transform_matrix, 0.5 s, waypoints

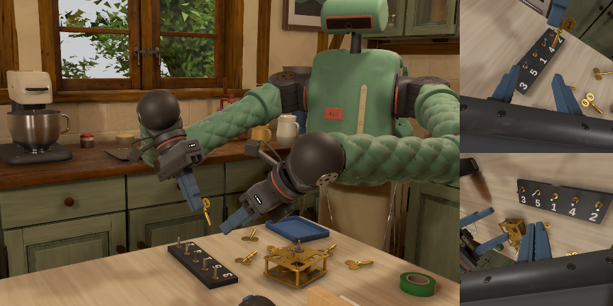R 980 -141 125, 13 49 -86, -32 -80 -51, 1. L 1012 -39 114, -13 -72 -68, -98 18 0, 51. Camera 1789 287 411, -90 -40 -19, -41 91 2
right matrix: 0.939 -0.318 0.133 0.980 -0.341 -0.801 0.492 -0.141 -0.050 -0.507 -0.861 0.125; gripper: 0.001
left matrix: -0.120 -0.984 -0.135 1.012 -0.669 0.181 -0.721 -0.039 0.734 0.003 -0.679 0.114; gripper: 0.051

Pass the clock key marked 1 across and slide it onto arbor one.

right matrix: 0.862 -0.503 0.069 1.001 -0.506 -0.843 0.183 -0.139 -0.034 -0.193 -0.981 0.118; gripper: 0.000
left matrix: -0.120 -0.984 -0.132 1.012 -0.671 0.178 -0.720 -0.039 0.732 0.002 -0.681 0.113
